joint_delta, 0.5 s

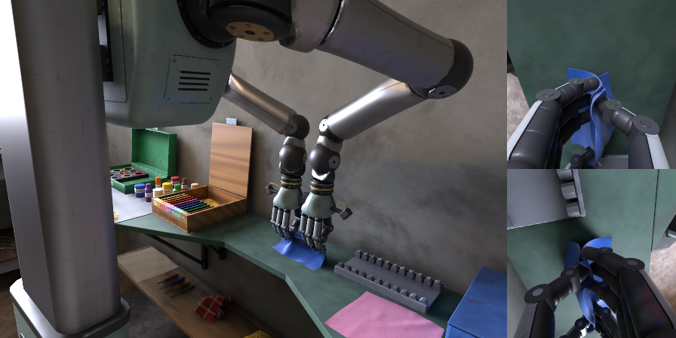R joints 77 32 -112 101 -63 -15 -13, 441 -154 55, -2 1 -100, -99 17 2, 0, tips 0 -12 144, 23 -2 145, 0 4 147, -23 -3 145. L joints 76 -2 -115 74 -63 -5 -25, 463 -46 43, -3 0 -100, 98 -21 -3, 0, tips 0 11 143, 23 0 145, 0 -6 146, -23 -1 145. Torso joints 884. Base. Camera -275 -535 454, 74 63 -24, 65 -76 2

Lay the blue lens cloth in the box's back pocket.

R527512512544470498522500t500505498i500500500m500492497r500500500 L525519526557470487555500t500495498i500501500m500506498r500501500 B500500500
